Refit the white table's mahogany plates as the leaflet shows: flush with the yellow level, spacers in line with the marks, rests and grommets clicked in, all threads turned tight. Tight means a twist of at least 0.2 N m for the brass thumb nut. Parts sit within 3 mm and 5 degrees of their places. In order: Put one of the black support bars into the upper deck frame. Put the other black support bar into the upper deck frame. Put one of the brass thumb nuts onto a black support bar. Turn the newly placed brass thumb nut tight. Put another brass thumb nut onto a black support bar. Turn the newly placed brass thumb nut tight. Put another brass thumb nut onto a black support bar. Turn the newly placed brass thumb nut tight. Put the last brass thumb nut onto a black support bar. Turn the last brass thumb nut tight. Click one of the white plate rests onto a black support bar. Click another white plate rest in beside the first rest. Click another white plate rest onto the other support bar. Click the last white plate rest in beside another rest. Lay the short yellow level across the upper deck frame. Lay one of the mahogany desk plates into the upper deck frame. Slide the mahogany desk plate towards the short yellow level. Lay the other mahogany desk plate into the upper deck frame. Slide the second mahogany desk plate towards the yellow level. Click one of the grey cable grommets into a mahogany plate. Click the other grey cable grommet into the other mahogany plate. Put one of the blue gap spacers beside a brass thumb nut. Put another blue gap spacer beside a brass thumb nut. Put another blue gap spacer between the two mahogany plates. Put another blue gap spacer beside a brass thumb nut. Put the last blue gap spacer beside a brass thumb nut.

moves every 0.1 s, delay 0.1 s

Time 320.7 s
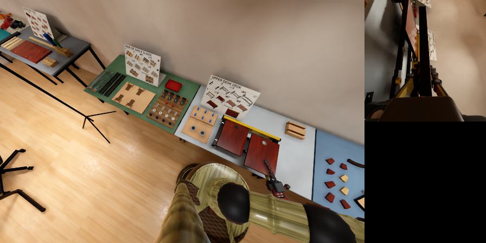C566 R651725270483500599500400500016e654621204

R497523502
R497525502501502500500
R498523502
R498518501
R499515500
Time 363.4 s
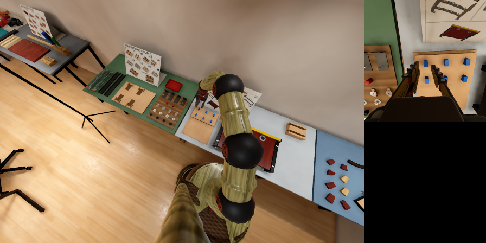C566 R545739392501600499590499456035e550591321

hold
hold
hold
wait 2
R501498498
hold
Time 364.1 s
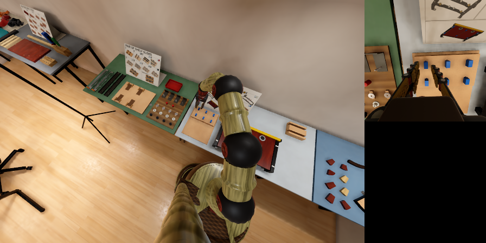C566 R545741393500600500590500456035e549593322

hold
hold
R501498498
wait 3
R501506498500499500500
R501514498
R501519498
R501516499
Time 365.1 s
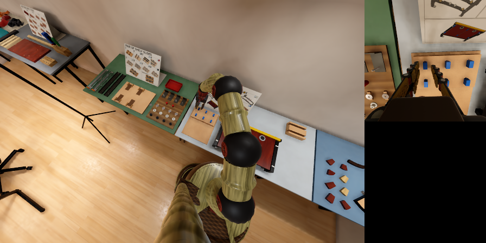C566 R546744393500600499590500457035e550595323

R501509498
hold
hold
R500497498500500500465
hold
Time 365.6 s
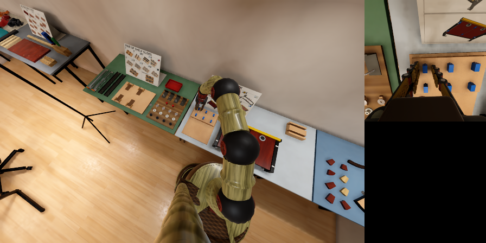C566 R546749392500600500590500457035e550599324

hold
hold
hold
hold
hold
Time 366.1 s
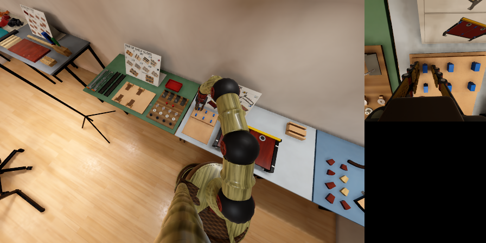C566 R546749392500600499590499457033e550599324

hold
hold
hold
hold
hold
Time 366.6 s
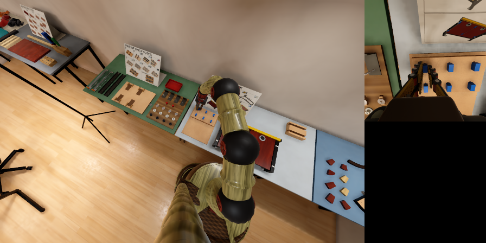C566 R546749392500600499590499457013e550599324

hold
hold
hold
hold
R501489499
R501478499
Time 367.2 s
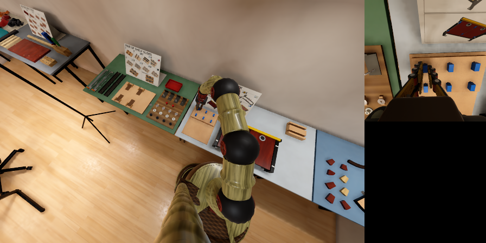C566 R546749392500600499590499457013e550599324

R500464499
R502456496
R514452490
R530455481500500500500
R545468472
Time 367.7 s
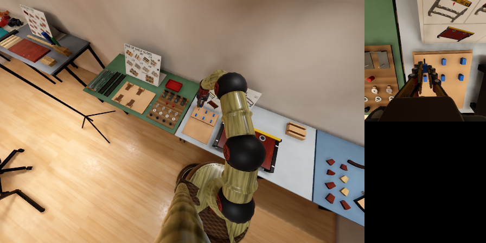C566 R548732391501600500590500457013e551585319

R554481466
R559493462
R559497463
R559499463
R559499462
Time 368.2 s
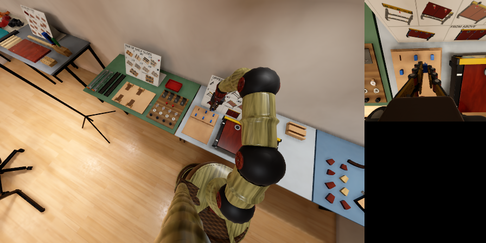C566 R573724376499600501590501457013e566572309

R560499462
R560499461
R560499462
R559498462
R559499462
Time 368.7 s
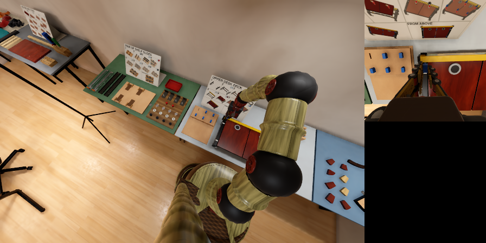C566 R603724357499600501590501457013e583567300

R559499462
R560499463
R560499463499501499500
R560499462
R560498462
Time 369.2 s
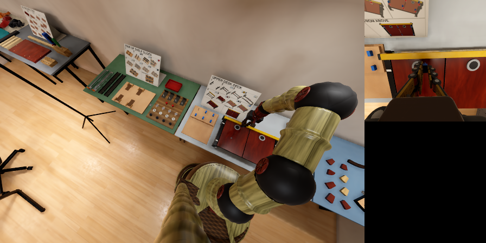C566 R633724339499600500590501456013e600567290

R560498462
R560499463
R559500462
R559499463
R557499464
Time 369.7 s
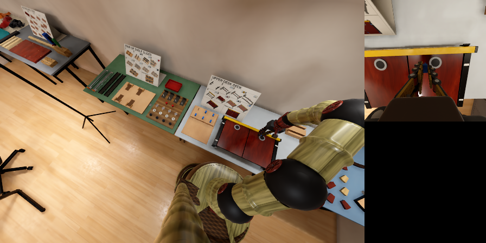C566 R662724321499600500590501456013e616569279

R554500466
R546502471
R537504477
R521509486
R507513494
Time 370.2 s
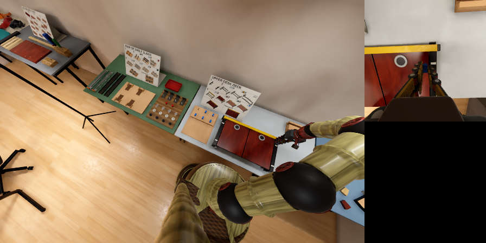C566 R687725305499600500590501456013e629575270

R500509500
hold
hold
hold
hold
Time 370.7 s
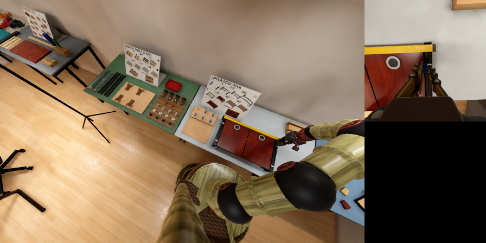C566 R690729304500600500590500456013e631579270

hold
R498498500
R497498501
hold
hold
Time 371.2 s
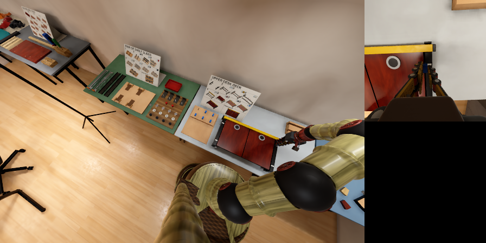C566 R689729304500600500590500456013e631579270

hold
hold
hold
R498498499
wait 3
R498502499
R497505499
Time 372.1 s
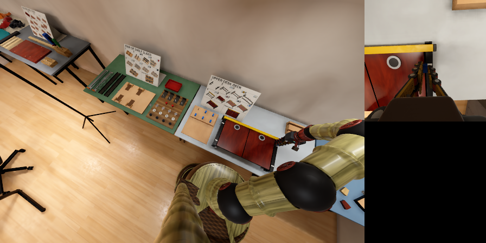C566 R689729304500600500590500456013e631579270

R497507499
R498505500
hold
hold
hold
